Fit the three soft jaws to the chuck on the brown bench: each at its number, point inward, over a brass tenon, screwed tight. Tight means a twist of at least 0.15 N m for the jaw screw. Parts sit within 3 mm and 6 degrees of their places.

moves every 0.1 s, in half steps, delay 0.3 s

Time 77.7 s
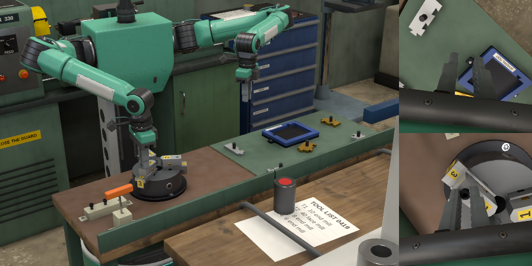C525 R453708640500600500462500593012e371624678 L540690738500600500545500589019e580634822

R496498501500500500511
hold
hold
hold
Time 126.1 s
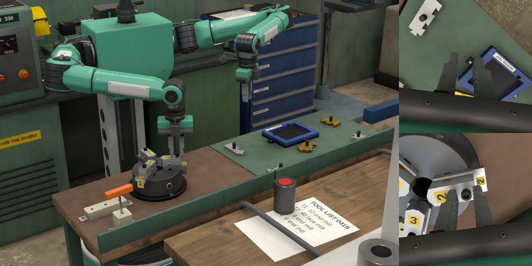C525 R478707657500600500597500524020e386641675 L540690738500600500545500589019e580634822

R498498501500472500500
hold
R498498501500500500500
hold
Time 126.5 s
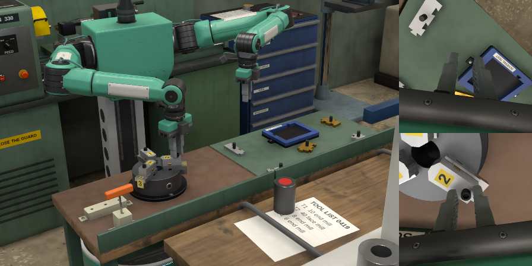C525 R478707657500600500562500579020e385643675 L540690738500600500545500589019e580634822

R496500501500508500489
R496500501500550500500e506492501
R498498501500596500500
R498498501500620500500
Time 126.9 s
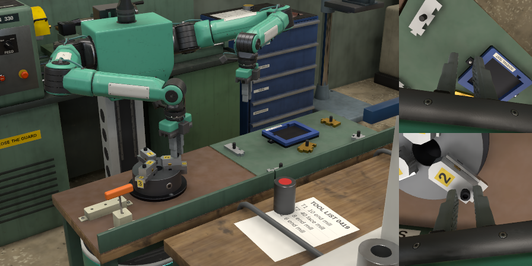C525 R478707657500600500563500578012e385643675 L540690738500600500545500589019e580634822

R498498501500622500496
R496498501500622500500
R496498501500622500500e505488503
R496498501500624500500
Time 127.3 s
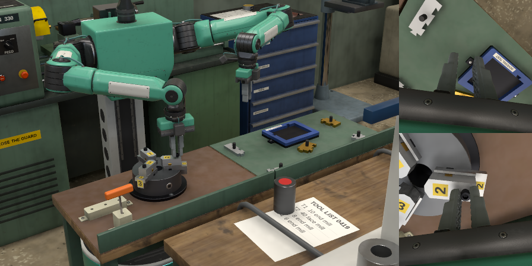C525 R478707657500600500597500522012e386641675 L540690738500600500545500589019e580634822

R496498501500624500500
R496498501500624498500
R496498501500622498500e508490502
R496498501500624500500
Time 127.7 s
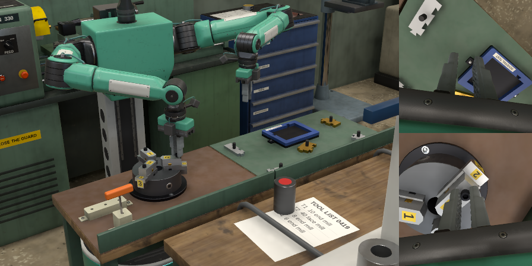C525 R478707657500600500578500438012e386639676 L541690738500600500545500589019e580634822

R496498501500622500500
R496498501500624500500e509486504
R496498501502624500500
R495498503502624500500
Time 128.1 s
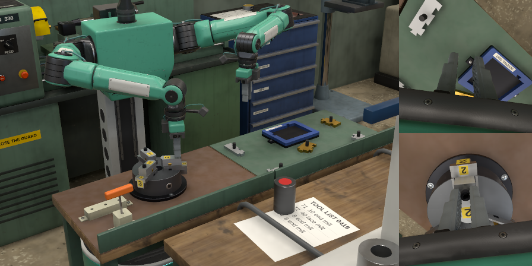C525 R478707657500600500489500401012e387636676 L540690738500600500545500589019e580634822

R495498503500622500500
R495498503500622500500e511482507
R497498503500622500500
R497498503500622500500
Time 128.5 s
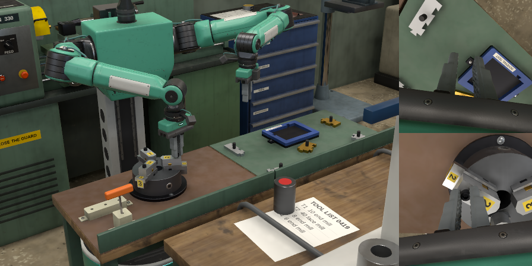C525 R478707657500600500415500447012e387632677 L540690738500600500545500589019e580634822

R497498503502622499500
R497498503502622499500e513480507
R497498503500624500500
R497498503500622500500
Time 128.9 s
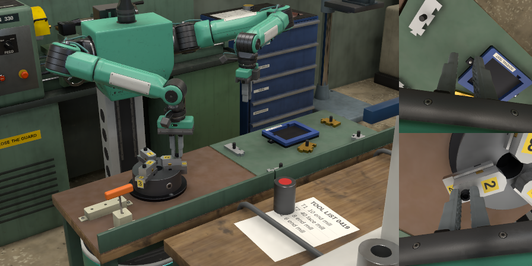C525 R478707657500600500405500533012e389628679 L540690738500600500545500589019e580634822

R497498503500606500510
R497498503500524500508
R498498501500432500500
R498498500500388500500
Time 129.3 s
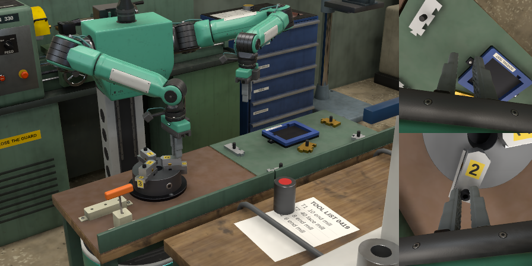C525 R477707657500600500463500593020e391623681 L540690738500600500545500589019e580634822

R496500499500378500500
R496498499500376500500
R496498501500378500500e499522494
R498498501498376500500
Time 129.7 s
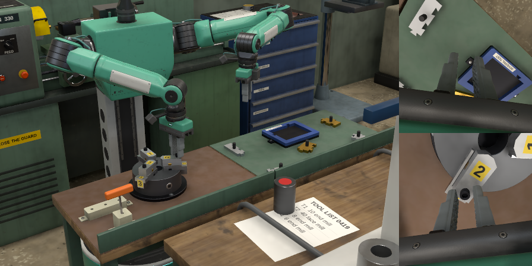C525 R478707657500600500421500561020e390626679 L540690738500600500545500589019e580634822

R498498501498376500500
R498500501500376500500
R498498501500378500500
R496500501500378500500e501518496
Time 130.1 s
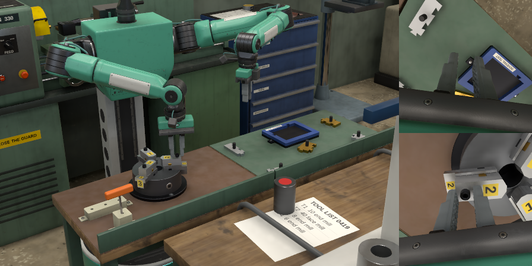C525 R478707657500600500403500476020e388630678 L540690738500600500545500589019e580634822

R496498501500378500500
R498498501500378500500
R498498501500378500500
R498498501500378500500e502512499
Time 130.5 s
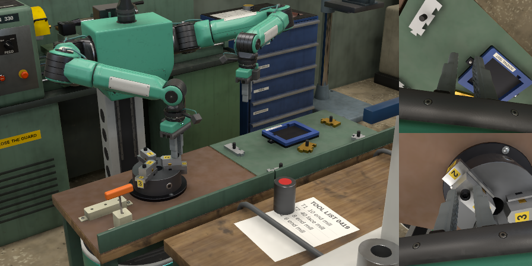C525 R478707657500600500469500405020e387635677 L540690738500600500545500589019e580634822

R498498500498376500500
R498498501500376500500
R498498501500378500500
R496500501500378500500
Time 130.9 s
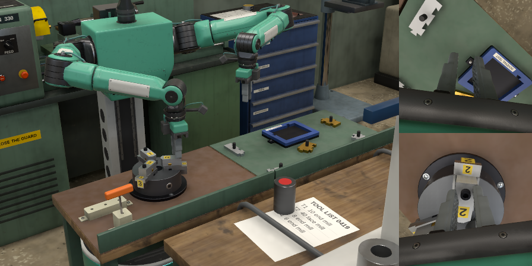C525 R478707657500600500555500417020e386637676 L540690738500600500545500589019e580634822

R496498501500376500500
R498498501500376500500e504512499
R498498501500376500500
R498498501498378500500
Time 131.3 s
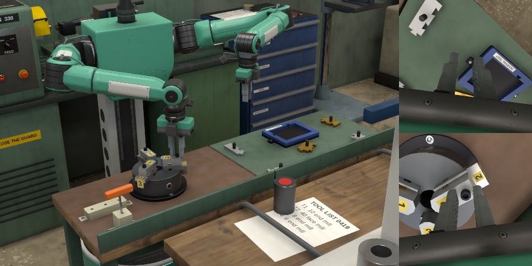C525 R477707657500600500600500491020e386641675 L540690738500600500545500589019e580634822

R498498501500386500500
R498498501500426500500
hold
hold
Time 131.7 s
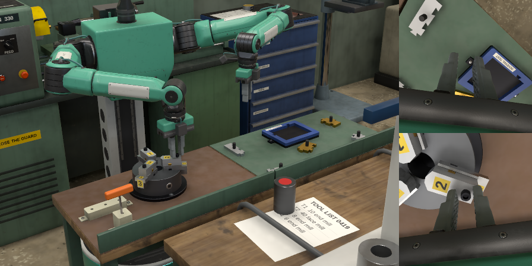C525 R478707657500600500571500571020e385643675 L540690738500600500545500589019e580634822

hold
R496498501500550500489e506494501
R496498501500600500500
R498498500500622500500
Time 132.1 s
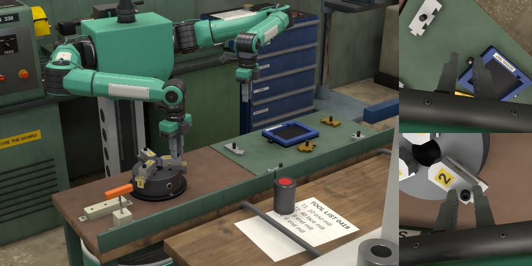C525 R478707657500600500561500579020e385643675 L540690738500600500545500589019e580634822

R498498500500622500500e510492502
R496498499500622500496
R496498499500624500500
R496498499500624500500e505488503
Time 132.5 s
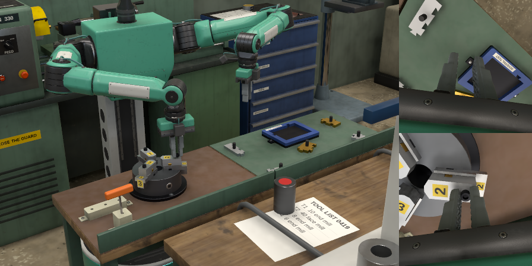C525 R478707657500600500599500512012e386641675 L540690738500600500545500589019e580634822

R496498499500622500500
R496498501500622500500
R496498501500624500500
R496498501500624500500
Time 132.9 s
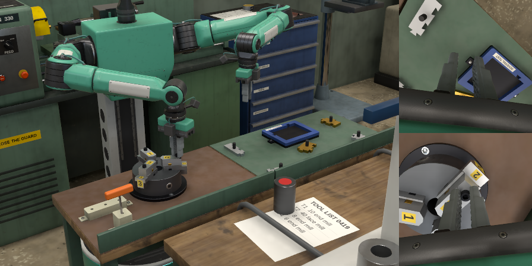C525 R478707657500600500571500430012e386639676 L540690738500600500545500589019e580634822

R496498501500622500500e507486504
R496498501500622500500
R496498501500622500500
R495498503500624500500e511484505
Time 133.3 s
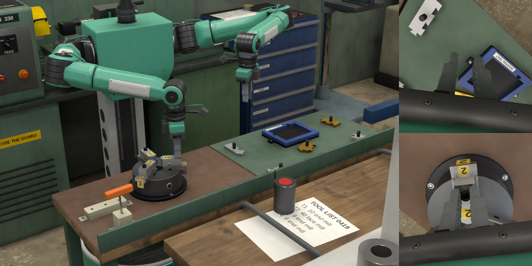C525 R478707657500600500489500401012e387636676 L540690738500600500545500589019e580634822

R495498503500622500500
R495498503500622500500
R495498503500624500500
R497498503502624499500e511482507
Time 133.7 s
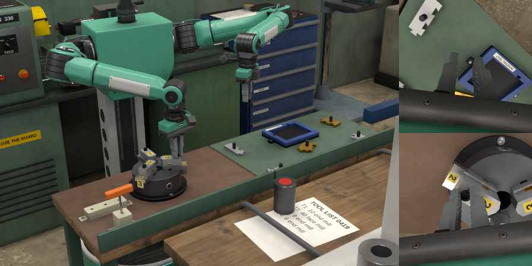C525 R478707657500600500416500446012e388632677 L540690738500600500545500589019e580634822

R497498503502624499500
R497498503500622500500
R497498503500622500500
R497498503502622500500
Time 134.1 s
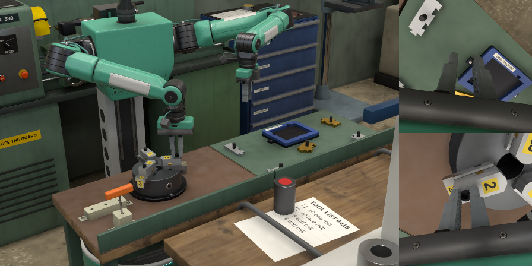C525 R478707657500600500406500533012e389628679 L540690738500600500545500589019e580634822

R499498504502606499510
R499498504500524500508
R498498501500434500500
R496498499500388500500e498520493
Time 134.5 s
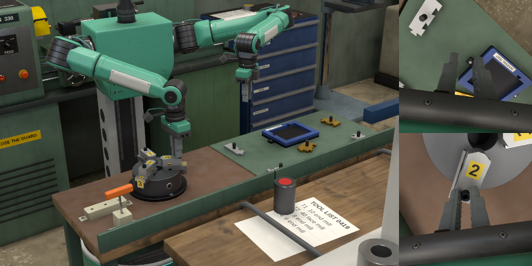C525 R477707657500600500463500593016e390624680 L540690738500600500545500589019e580634822

R496498499500378500500
R498498501500376500500
R496500501498376500500
R496498501498378500500
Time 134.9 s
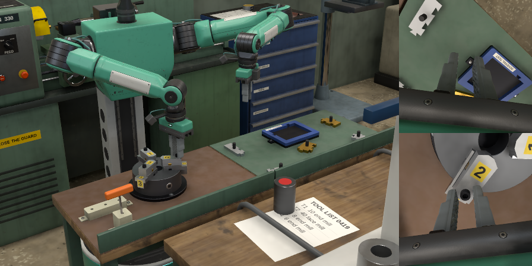C525 R478707657500600500421500561020e390626679 L540690738500600500545500589019e580634822

R498498501500376500500
R498498501500378500500
R496498501500378500500e501516496
R496498501498378500500
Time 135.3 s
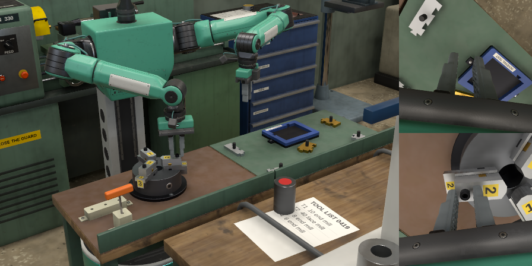C525 R478707657500600500407500464020e388632677 L540690738500600500545500589019e580634822

R498498501498378500500
R498500501500376500500
R498500501500376500500
R498498500500378500500
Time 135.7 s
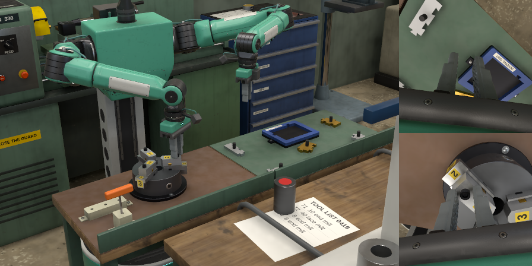C525 R478707657500600499469499405020e387635676 L540690738500600500545500589019e580634822

R498498501500378500500e504512499
R498498501500376500500
R498498501500378500500
R496498501500378500500
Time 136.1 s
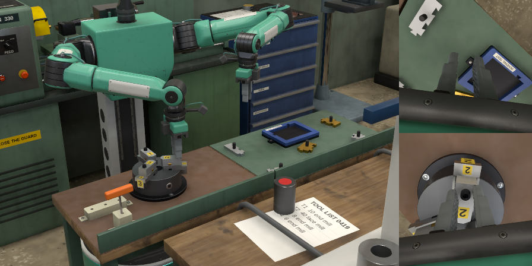C525 R478707657500600500555500417020e386638676 L540690738500600500545500589019e580634822

R496498501500376500500
R498498501500378500500e504512499
R498498501498376500500
R498498501498376500500
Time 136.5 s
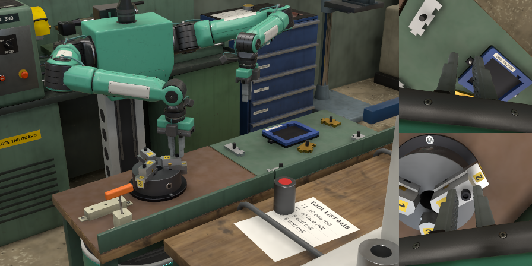C525 R477707657500600500600500491020e386641675 L540690738500600500545500589019e580634822

R496500501500386500500
R498498500500428500500
R498498500500472500500
R498498501e506496501
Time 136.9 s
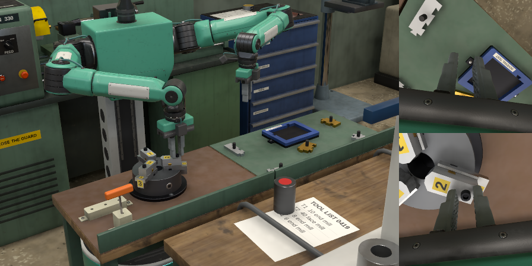C525 R478707657500600500570500571020e385643675 L540690738500600500545500589019e580634822

hold
hold
R498498501500550500489
R498498501500600500500
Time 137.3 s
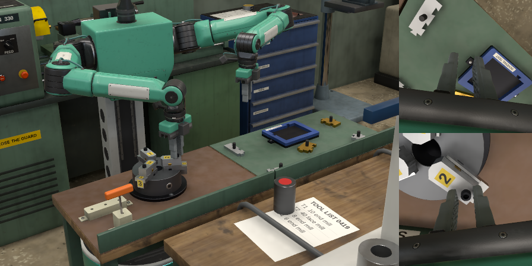C525 R478707657500600500561500579020e385643675 L540690738500600500545500589019e580634822

R498498501500622500500
R496498501500624500500e508492502
R496498501500624498500
R496498501500624498496
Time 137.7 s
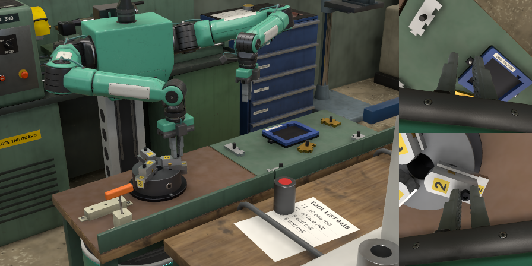C525 R478707657500600500594500534012e386642675 L540690738500600500545500589019e580634822

R496498501500624500500e510490502
R496498501500622500500
R496498501500622500500
R496498501500624500500e507488504
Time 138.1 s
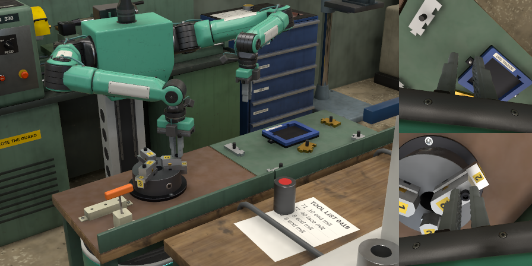C525 R478707657500600500585500447012e386640676 L540690738500600500545500589019e580634822

R496498501500624500500
R496498501500624500500
R496498501500622498500
R496498501500624498500e509482504
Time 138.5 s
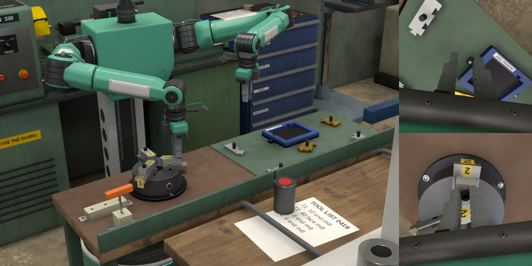C525 R478708657500600500522500403012e386638676 L540690738500600500545500589019e580634822

R496498501502624500500
R496498501502624500500
R495498503500622500500
R497498503500622500500
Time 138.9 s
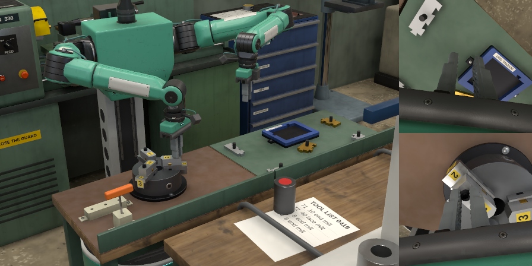C525 R478708657500600500429500430012e387633677 L540690738500600500545500589019e580634822

R497498503500624500500
R497498503502624500500e513484507
R497498503502622499500
R497498503500622498500
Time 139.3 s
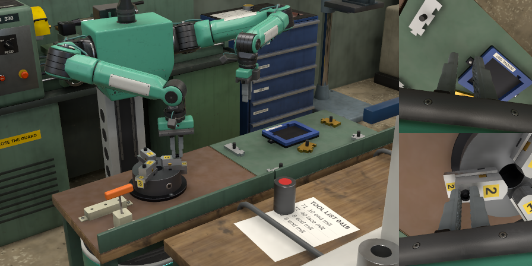C525 R478708657500600499401500511012e388630678 L540690738500600500545500589019e580634822

R497498503500622500500
R498498501500608500510e516480510
R498498501500524500508
R498496501500434500500
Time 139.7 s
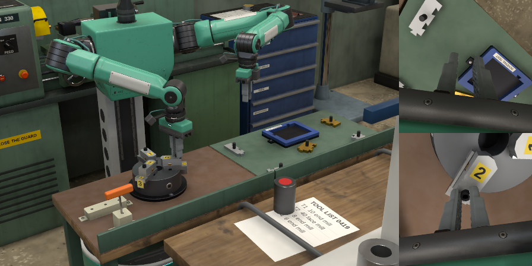C525 R478708657500600500438500578012e389627679 L540690738500600500545500589019e580634822

R496500501500386500500
R496498499500376500500
R498498501500376500500
R498498501500376500500
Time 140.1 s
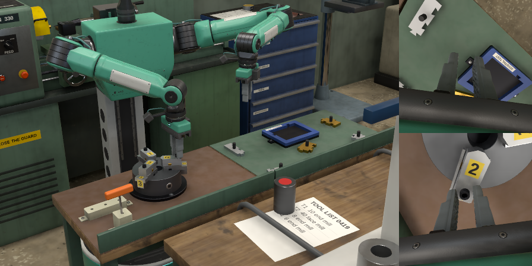C525 R478708657500600500428500570020e389627679 L540690738500600500545500589019e580634822

R498498501498378500500e501520494
R498498501498378500500
R498498501498376500500
R496500501500376500500
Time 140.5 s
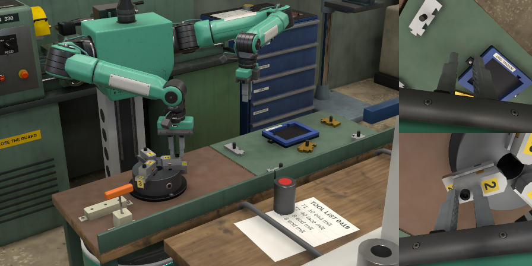C525 R478708657500600500401500487020e388631678 L540690738500600500545500589019e580634822

R496498501500378500500e503516497
R498498500500378500500
R498498501498376500500
R496500501500378500500
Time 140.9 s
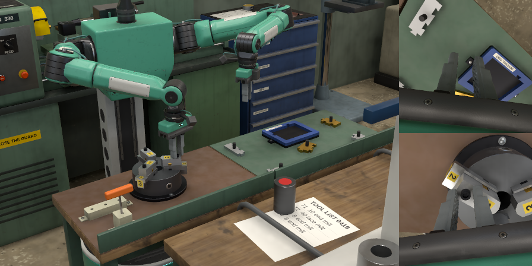C525 R478708657500600500448500414020e387635677 L540690738500600500545500589019e580634822

R498498501500376500500
R498498501500378500500e504512499
R498498501500378500500
R498498501498378500500
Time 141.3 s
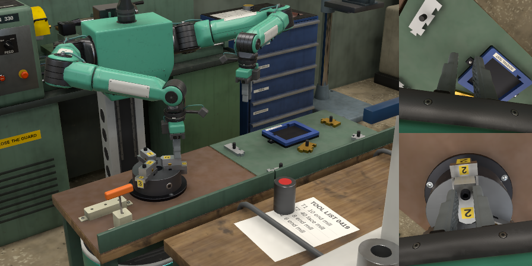C525 R478708657500600500535500406020e386638676 L540690738500600500545500589019e580634822

R498500501498376500500
R496498501500376500500
R496498501500376500500e502510499
R498498500500378500500
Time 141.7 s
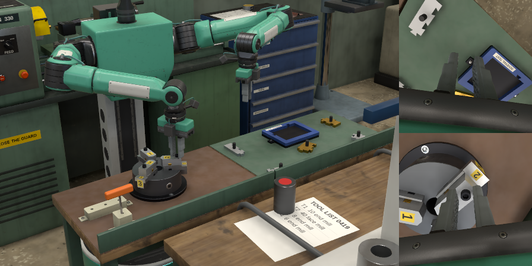C525 R478708657500600499595500469020e386641675 L540690738500600500545500589019e580634822

R498498501500378500500
R498500501500386500500
R496498501500428500500
R496498501498472500500
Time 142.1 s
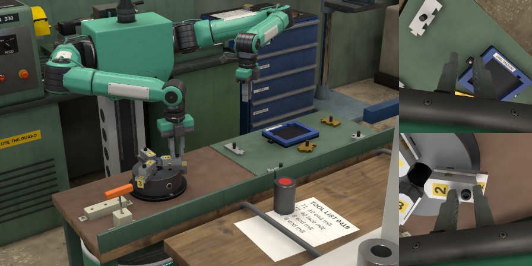C525 R478708657500600500583500555020e386643675 L540690738500600500545500589019e580634822

R498498501
hold
hold
hold
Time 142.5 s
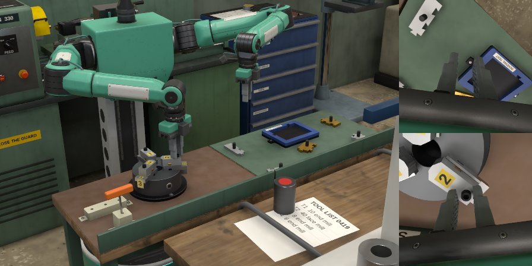C525 R478708657501600500561500579020e385644675 L540690738500600500545500589019e580634822

R498498501502548500480
R498498501502596500500e510492502
R496498501500618500500
R496498499500618500500
R496498499500618500500
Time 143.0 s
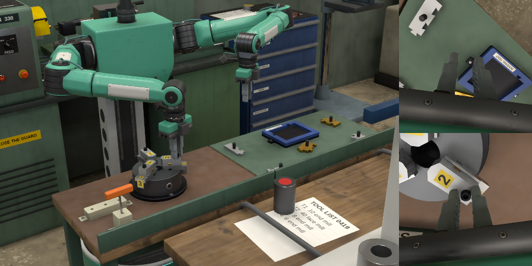C525 R478708657500600500578500563011e386643675 L540690738500600500545500589019e580634822

R496498501500618500500e508492502
R496498501500620500500
R496498501500618500500
R496498501500618500500e505488503
